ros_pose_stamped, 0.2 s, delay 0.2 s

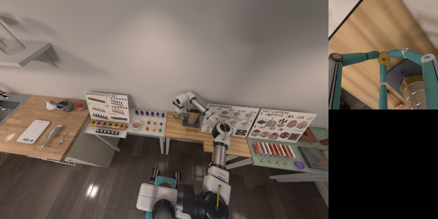R 647 -39 917, 0 0 -100, 32 -95 0, 21, tips 0 -15 198, 15 9 199, -15 9 198. Base. Camera 79 6 1875, 56 9 -82, 16 -99 0
pose: {position: {x: 0.6473, y: -0.0391, z: 0.9168}, orientation: {x: -0.986, y: -0.164, z: -0.002, w: 0.000}}
gripper: {position: 0.0206}
thumb: {thumb_x: 0.0000, thumb_y: -0.0149, thumb_z: 0.1982}
index: {index_x: 0.0150, index_y: 0.0094, index_z: 0.1989}
middle: {middle_x: -0.0153, middle_y: 0.0087, middle_z: 0.1984}
base: {forward: 0.0000, left: 0.0000, turn_left: 0.000}

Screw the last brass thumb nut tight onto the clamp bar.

pose: {position: {x: 0.6170, y: -0.0531, z: 0.9818}, orientation: {x: -0.946, y: -0.324, z: -0.002, w: 0.001}}
gripper: {position: 0.0056}
thumb: {thumb_x: 0.0000, thumb_y: 0.0034, thumb_z: 0.1917}
index: {index_x: -0.0102, index_y: -0.0059, index_z: 0.1882}
middle: {middle_x: 0.0083, middle_y: -0.0045, middle_z: 0.1883}
base: {forward: 0.0000, left: 0.0001, turn_left: 0.000}
